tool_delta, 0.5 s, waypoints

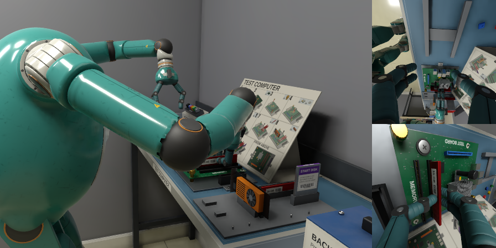R 107 325 907, -16 86 49, -30 -52 80, 1, tips 0 -3 139, 12 15 148, -12 16 148. L -57 211 1187, 13 93 -36, 94 0 35, 68, tips 0 43 145, 12 -42 147, -12 -42 147. Base. Camera 1223, 0 23 97, 100 -2 0

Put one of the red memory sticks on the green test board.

R500500500500500500516t500491506i500506499m500506499 L500500500500500500501t500500500m500499500 B500500500
